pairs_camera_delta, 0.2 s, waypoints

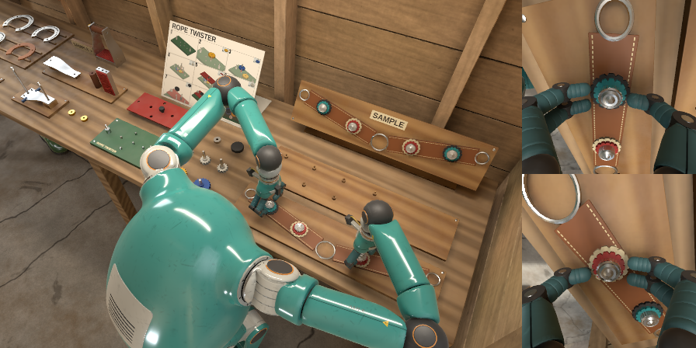R 291 242 1149, 2 61 79, 77 -52 37, 42, tips 0 -30 129, 12 29 131, -12 29 131. L 26 100 1266, 2 61 79, 68 -58 44, 42, tips 0 30 129, 12 -29 130, -12 -29 131. Base. Camera 1949, -3 -61 -80

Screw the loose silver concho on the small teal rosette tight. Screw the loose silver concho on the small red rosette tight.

R: position x=+0 y=+0 z=+0 rotation rx=-0.9 ry=-17.2 rz=-22.7 grip=-6 thumb thumb_x=+0 thumb_y=+5 thumb_z=+0 index index_x=+0 index_y=-4 index_z=+0 middle middle_x=+0 middle_y=-5 middle_z=+0 | L: rotation rx=-0.8 ry=-17.6 rz=-22.4 grip=-6 thumb thumb_x=+0 thumb_y=-5 thumb_z=+0 index index_x=+0 index_y=+4 index_z=+0 middle middle_x=+0 middle_y=+5 middle_z=-1 | base forward=+0 left=+0 turn_left=+0.0
